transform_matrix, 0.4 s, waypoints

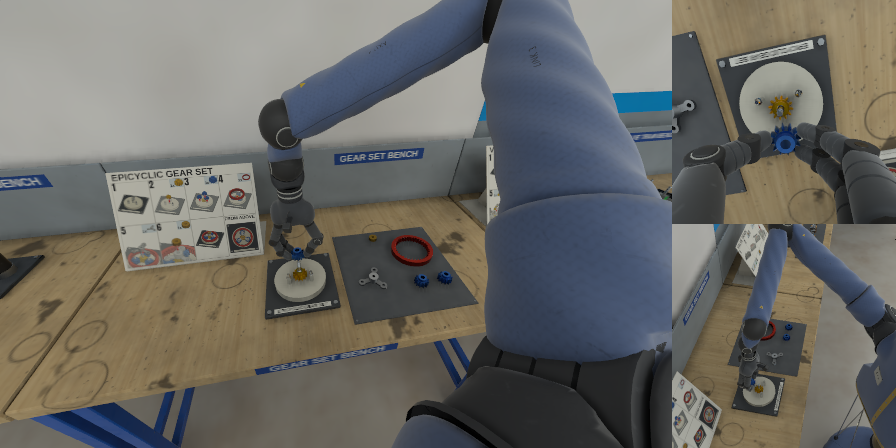R 630 -245 96, 0 -1 -100, 61 79 -1, 30, tips 0 -27 176, 15 26 178, -15 25 178. Head -33 37. Camera 129 -53 587, 67 -43 -60, -54 -84 0
matrix: -0.793 0.609 -0.001 0.630 0.609 0.793 -0.007 -0.245 -0.003 -0.007 -1.000 0.096; gripper: 0.030; thumb: 0.000 -0.027 0.176; index: 0.015 0.026 0.178; middle: -0.015 0.025 0.178
head: -0.572 0.641

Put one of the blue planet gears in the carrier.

matrix: -0.792 0.610 -0.002 0.629 0.610 0.792 -0.008 -0.246 -0.004 -0.007 -1.000 0.086; gripper: 0.015; thumb: 0.000 -0.019 0.173; index: 0.015 0.020 0.176; middle: -0.015 0.018 0.176
